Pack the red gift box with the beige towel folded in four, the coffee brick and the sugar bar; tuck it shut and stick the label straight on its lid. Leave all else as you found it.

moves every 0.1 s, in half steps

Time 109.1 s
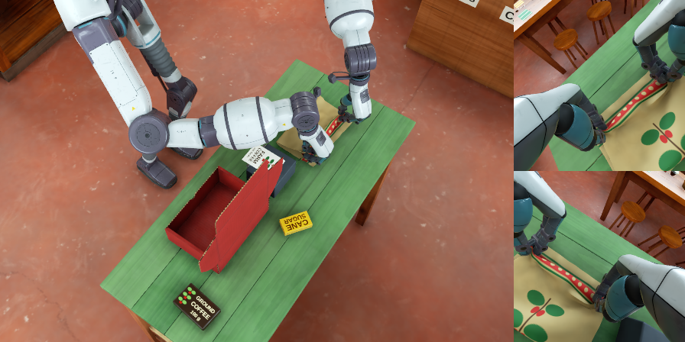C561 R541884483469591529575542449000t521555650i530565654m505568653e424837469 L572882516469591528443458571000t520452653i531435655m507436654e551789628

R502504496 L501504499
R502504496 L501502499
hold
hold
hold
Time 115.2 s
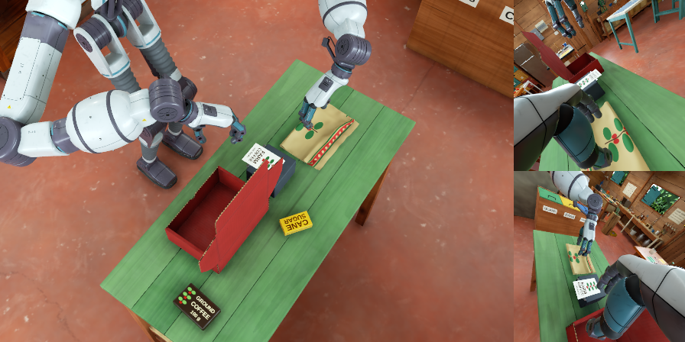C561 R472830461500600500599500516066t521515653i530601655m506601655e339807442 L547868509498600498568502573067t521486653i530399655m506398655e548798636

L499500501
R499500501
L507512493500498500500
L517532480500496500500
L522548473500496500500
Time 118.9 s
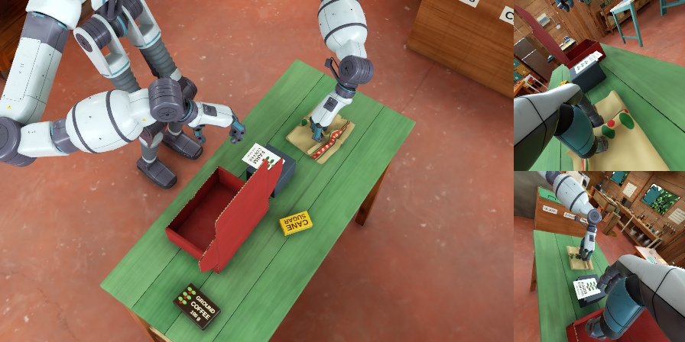C561 R472830461500600500599500516066t521515653i530601655m506601655e339808442 L552885502499600499565502576011t521464654i530436655m506428655e545806626

Lt501492499i500504499m500505500
Lt501492499m500506499
Lt501497499
Lm500505499
Lm500504500
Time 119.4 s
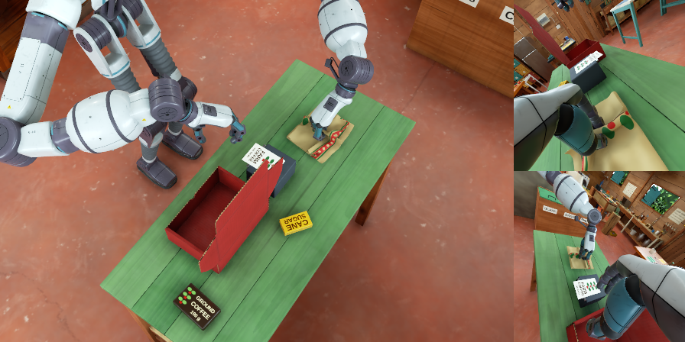C561 R472830461500600500599500516066t521515653i530601655m506601655e339808442 L552885502499600499565502576002t521460654i530438655m506436654e545806626

Lt501495499m500499500
Lt502483495i499510496m500502498
Lt503472491i499517493m500506496
Lt504465487i498522490m500509495
hold
Lt504467487i494518491m501509496
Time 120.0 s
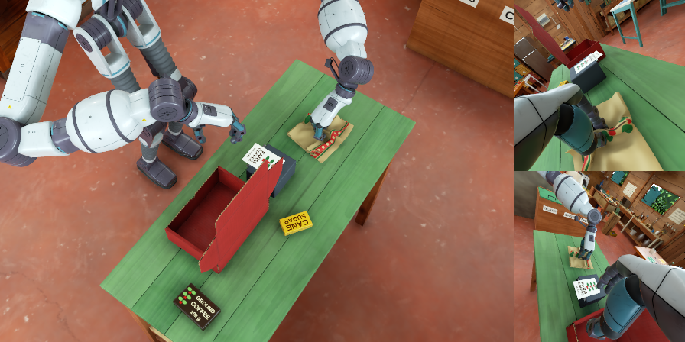C561 R472830461500600500599500516066t521515653i530601655m506601655e339808442 L552885502499600499565502576000t520457653i532440654m505437653e545806626

Lt505467487i496520491
hold
Lm501509495
hold
Lt506467487
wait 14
L500504500
hold
hold
hold
hold
hold
hold
L500488500
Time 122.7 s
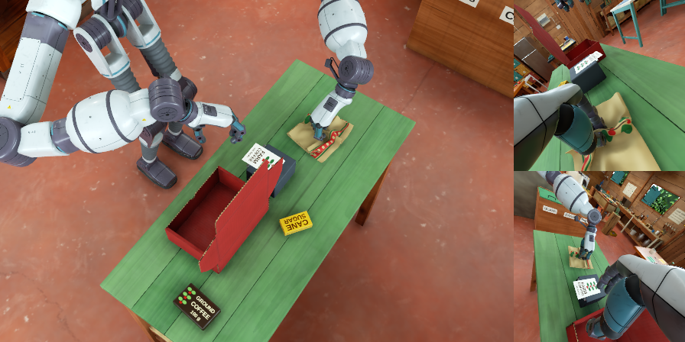C561 R472830461500600500599500516066t521515653i530601655m506601655e339808442 L552885502499600499565502576000t520457653i531439654m505437654e545806626

L500472500
L500464500
L500462500
L500456500
L501446499e508470506
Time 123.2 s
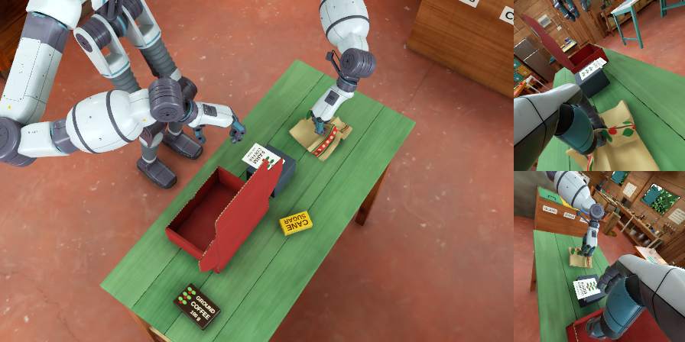C561 R472830461500600500599500516066t521515653i530601655m506601655e339808442 L552876502499600499565502576000t519457653i531439654m505437654e547802628

L500438500e511466506
L499430499e511466506
L492436499e509472508
L485434498499500501500e508470509
L469442498
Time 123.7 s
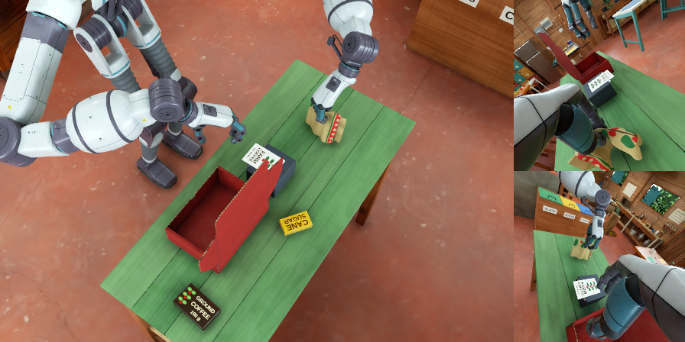C561 R472830461500600500599500516066t521515653i530601655m506601655e339807442 L550858502499600498565502576000t519457653i531439654m505437654e550793631

L455448500497498500500
L441458499497498500500
L432462499497498500500
L425464497496498501500e505482514
L425464497496498501500
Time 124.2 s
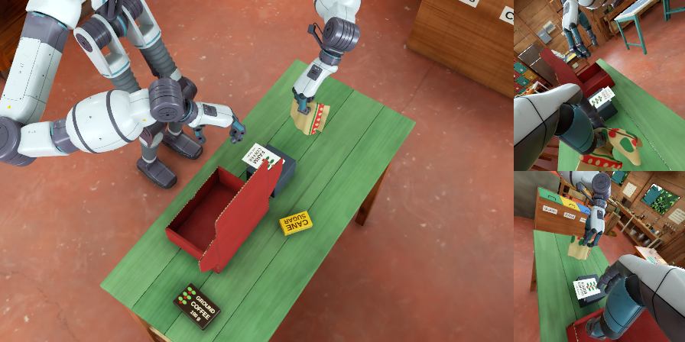C561 R472830461500600500599500516066t521515653i530601655m506601655e339807442 L534846502500600495563504577000t519457653i531439654m505437654e551788635

L426462498497498500500
L425464500497498500500
L425464500496498501500
L426464498496498501500e503482500
L426464498496498501500
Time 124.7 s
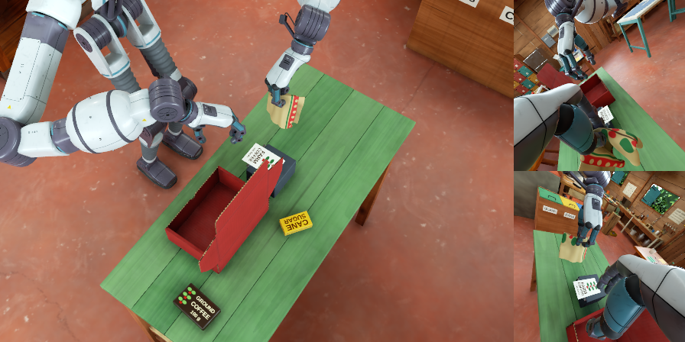C561 R472830461500600500599500516066t521515653i530601655m506601655e339807442 L514836502501600492562506579000t519457653i531439654m505437654e552784636

L425464497496498501500
L425464497497498500500
L425462497496498498500
L426464498496498501500e503480482
L432466499496498501500
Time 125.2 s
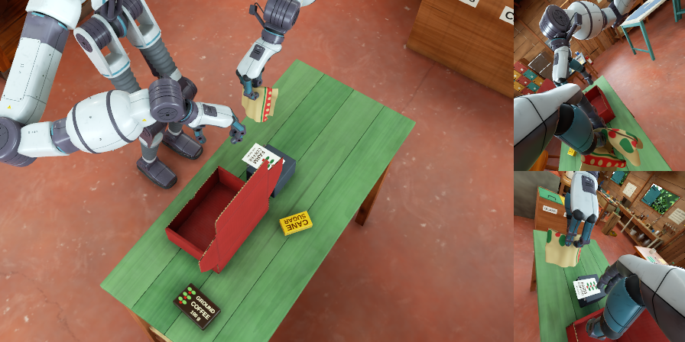C561 R472830461500600500599500516066t521515653i530601655m506601655e339807442 L494827501502599489560508580000t519457653i531439654m505437654e552779632

L459478499
L486494499
hold
hold
hold
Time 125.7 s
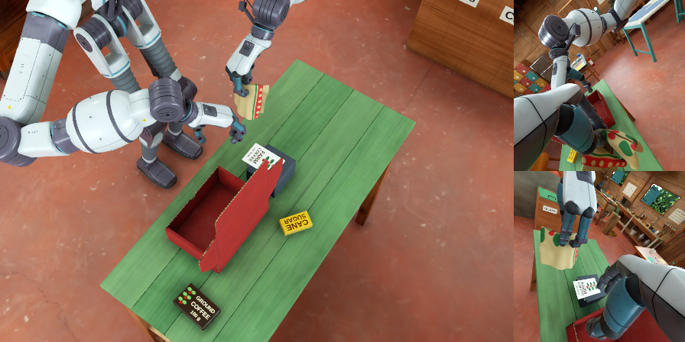C561 R472830461500600500599500516066t521515653i530601655m506601655e339807442 L488824501502599488560509580000t519457653i531439654m505437654e553778630

hold
hold
L501502501
hold
hold
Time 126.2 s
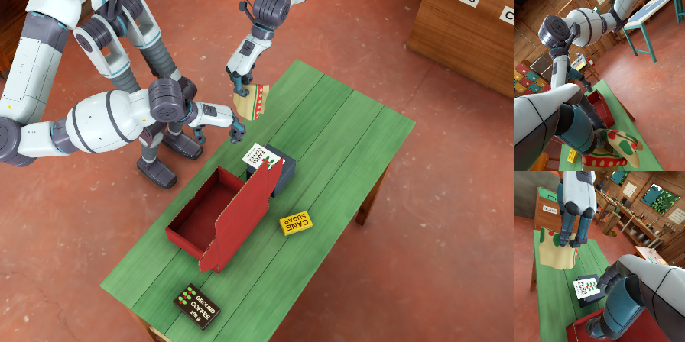C561 R472830461500600500599500516066t521515653i530601655m506601655e339807442 L489824501502599488560509580000t519457653i531439654m505437654e552778631

hold
hold
hold
hold
hold
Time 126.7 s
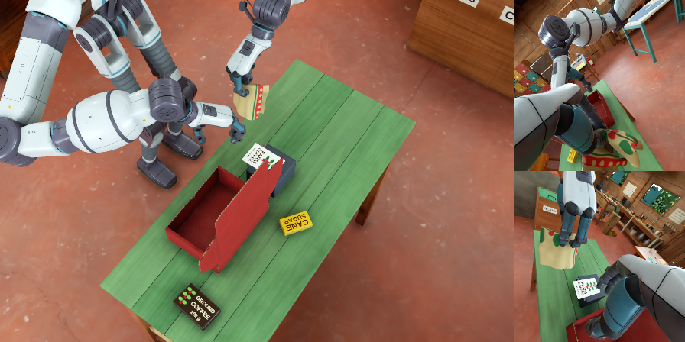C561 R472830461500600500599500516066t521515653i530601655m506601655e339807442 L488824501502599488560509580000t519457653i531439654m505437654e552778631

hold
hold
hold
hold
hold
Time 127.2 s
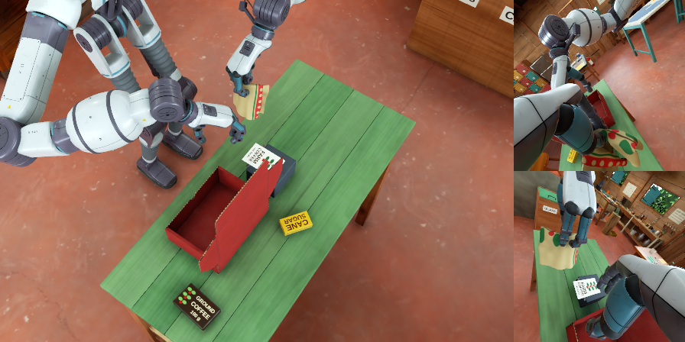C561 R472830461500600500599500516066t521515653i530601655m506601655e339807442 L488824501502599488560509580000t519457653i531439654m505437654e552778631

hold
hold
hold
hold
hold
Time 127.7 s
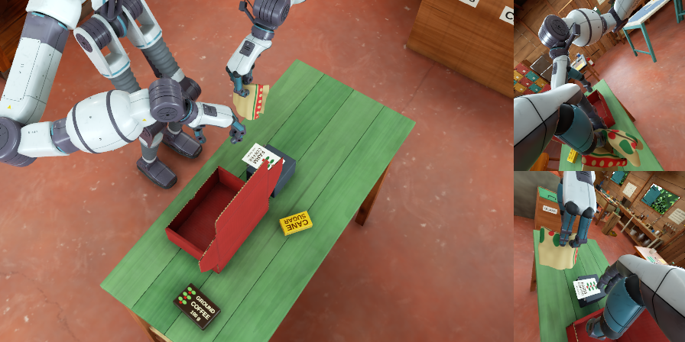C561 R472830461500600500599500516066t521515653i530601655m506601655e339807442 L489824501502599488560509580000t519457653i531439654m505437654e552778631

hold
B500499500
B501497500
B502494500
B502490500
B503486500
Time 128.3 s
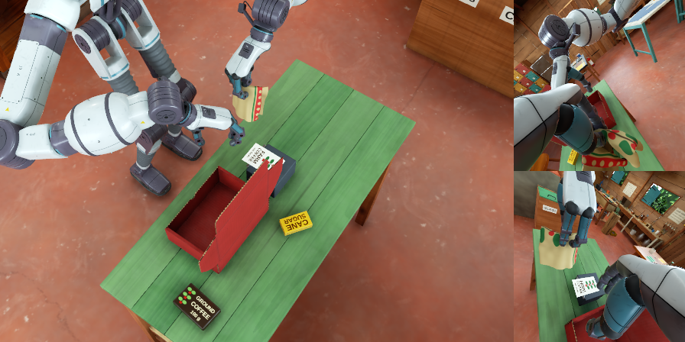C561 R471830458500600500599500516066t521515653i530601655m506601655e338807440 L487824499502599488560509580000t519457653i531439654m505437654e552778628

B504482500
B504479500
B505477500
B506474500
B507471500
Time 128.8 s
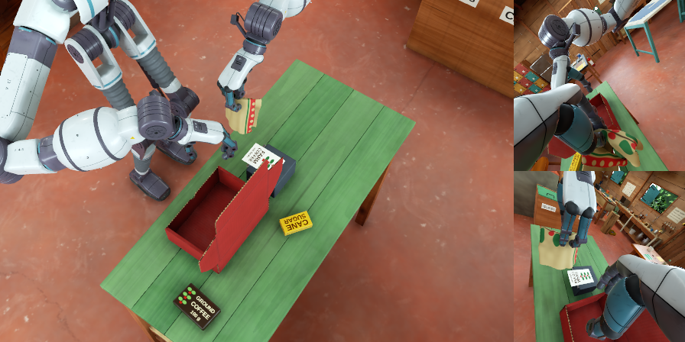C561 R466830447500600500599500516066t521515653i530601655m506601655e334807429 L482824487502599488560509580000t519457653i531439654m505437654e547778617

L500500497 B507469500
B507467500
B508465500
B508464500
B508463500
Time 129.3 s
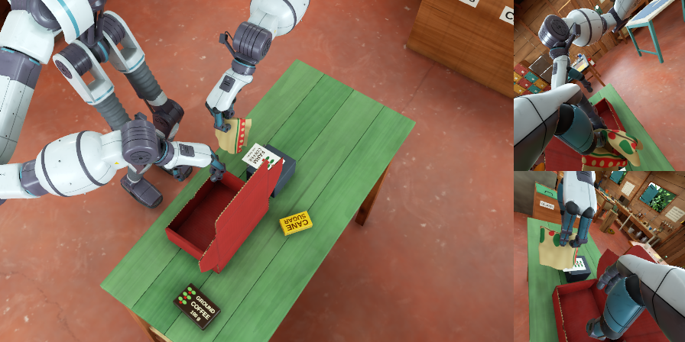C561 R459830429500600500599500516066t521515653i530601655m506601655e326807411 L475824469502599488560509580000t519457653i531439654m505437654e540778600

B508462500
B509461500
B509461500
B509461500
B509462500
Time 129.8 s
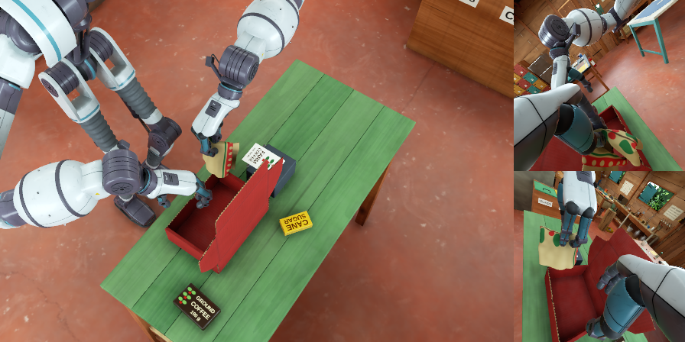C561 R450830409500600500599500516066t521515653i530601655m506601655e318807391 L466824449502599488560509580000t519457653i531439654m505437654e531778580

B508463501
B508464501
B508465500
B507467500
B507470500
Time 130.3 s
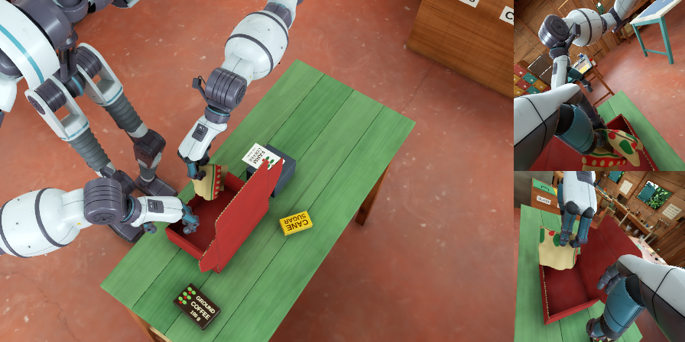C561 R443830391500600500599500516066t521515653i530601655m506601655e310807373 L459824431502599488559509580000t519457653i531439654m505437654e523778562

B506472500
B506475500
B505477500
B504480500
B503484500
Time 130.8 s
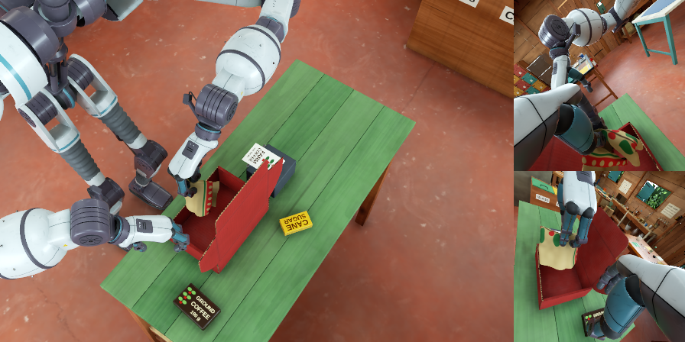C561 R438830379500600500599500516066t521515653i530601655m506601655e305807361 L454824419502599488559509580000t519457653i531439654m505437654e518778549

B503487500
B502491500
B502494500
hold
hold
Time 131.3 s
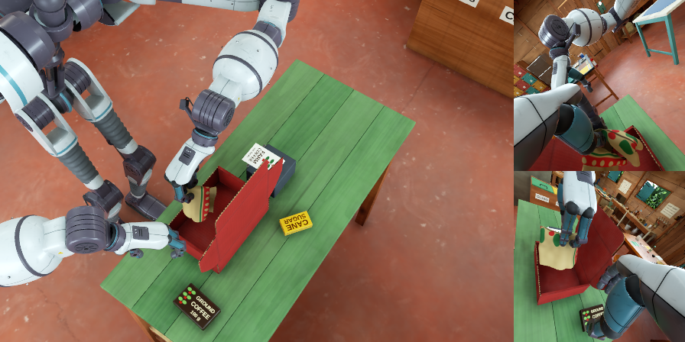C561 R436830375500600500599500516066t521515653i530601655m506601655e303807356 L453824415502599488559509580000t519457653i531439654m505437654e516778545

hold
hold
hold
hold
hold
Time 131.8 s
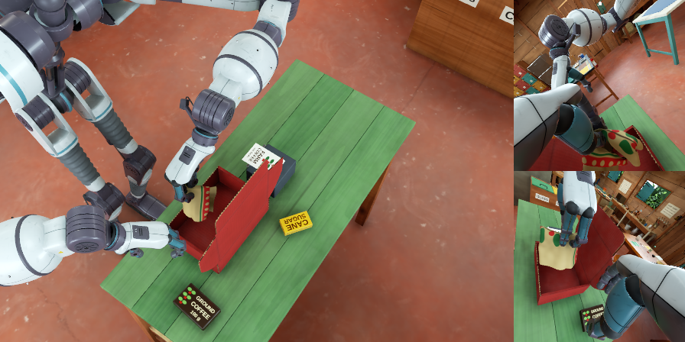C561 R436830376500600500599500516066t521515653i530601655m506601655e303807356 L453824416502599488559509580000t519457653i531439654m505437654e516778545

hold
hold
hold
hold
hold
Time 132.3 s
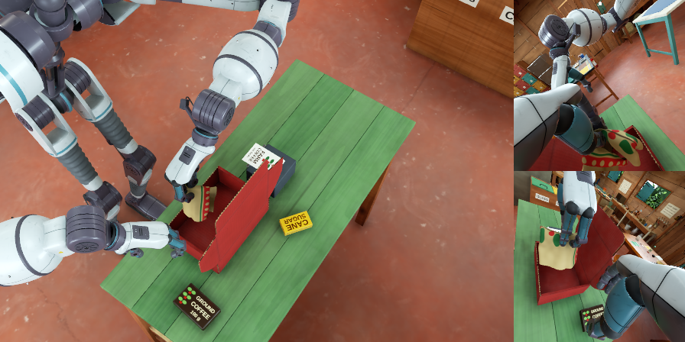C561 R436830376500600500599500516066t521515653i530601655m506601655e303807356 L453824416502599488559509580000t519457653i531439654m505437654e516778545

hold
hold
hold
L518524490496500496500
L538548480495500491500
L545560476494500490500
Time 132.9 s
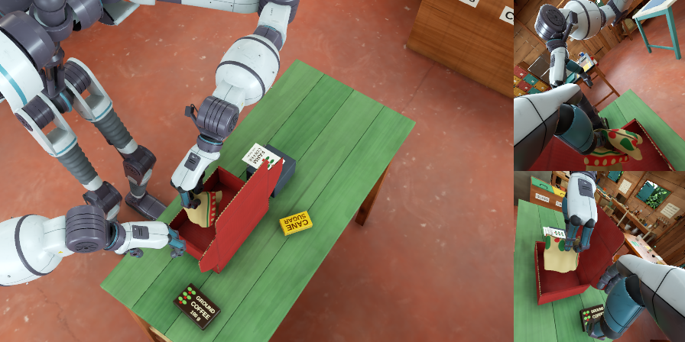C561 R436830376500600500599500516066t521515653i530601655m506601655e303808356 L458831413506599485560508580000t519457653i531439654m505437654e516781545

L544558474492498488500
L534560478494498490500e496524498
L527560482493500493500e495524497
L516562485495500494500e493528495
L508566488
